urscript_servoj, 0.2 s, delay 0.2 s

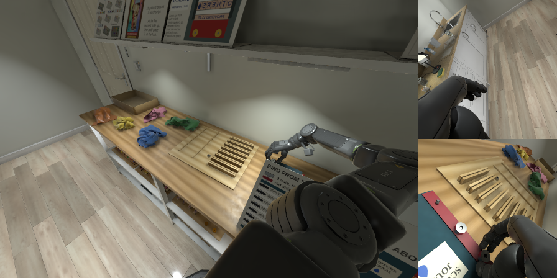R joints 104 115 -121 74 128 -60 -82, 186 -665 66, 0 -1 -100, 90 45 0, 20, tips 15 30 124, 24 64 125, 6 67 126, -10 40 63, -21 39 57. L joints 98 94 -60 141 83 -105 70, 275 380 344, 0 0 -100, -87 -50 0, 96, tips 15 12 123, 21 -106 124, 4 -106 125, -13 -107 122, -28 -104 102. Torso joints 378. Base. Head -43 39. Camera 51 -60 622, 57 -53 -62, -68 -73 0
servoj([1.8104, 2.0118, -2.1039, 1.2997, 2.2362, -1.0479, -1.4395]) # right
rq_move(201) # right
set_thumb([0.015, 0.030, 0.124]) # right
set_index([0.024, 0.064, 0.125]) # right
set_middle([0.006, 0.067, 0.126]) # right
set_ring([-0.010, 0.040, 0.063]) # right
set_little([-0.021, 0.039, 0.057]) # right
servoj([1.7125, 1.6416, -1.0407, 2.4615, 1.4491, -1.8294, 1.2304]) # left
rq_move(0) # left
set_thumb([0.015, 0.012, 0.123]) # left
set_index([0.021, -0.106, 0.124]) # left
set_middle([0.004, -0.106, 0.125]) # left
set_ring([-0.013, -0.107, 0.122]) # left
set_little([-0.028, -0.104, 0.102]) # left
set_torso([0.378])
set_base([0.000, 0.000, 0.0000])
set_head([-0.7533, 0.6726])

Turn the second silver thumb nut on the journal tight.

servoj([1.9109, 1.8399, -2.2505, 1.0527, 2.3288, -1.3638, -1.8774]) # right
rq_move(227) # right
set_thumb([0.015, 0.035, 0.124]) # right
set_index([0.024, 0.060, 0.125]) # right
set_middle([0.006, 0.060, 0.126]) # right
set_ring([-0.010, 0.040, 0.066]) # right
set_little([-0.021, 0.039, 0.060]) # right
servoj([1.7133, 1.6429, -1.0401, 2.4625, 1.4500, -1.8297, 1.2302]) # left
set_head([-0.7506, 0.6718])
